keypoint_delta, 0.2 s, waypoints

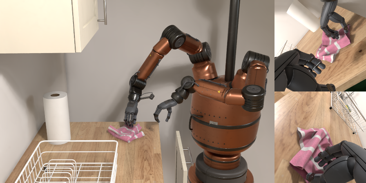R -33 753 1663, 1 100 -2, -38 -1 -92, 25, tips 13 21 105, 18 58 106, 3 58 105, -10 59 102. L 113 701 1593, -13 99 -3, 97 14 20, 34, tips 12 -16 105, 18 -62 105, 3 -62 105, -10 -63 102. Camera 1694, 0 33 94, 100 1 0

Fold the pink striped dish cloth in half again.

R500497501501501504498501495t500498500i500502499m500501500r500502500 L500500500506500502494499499t501505500i500495500m500495500r500495500
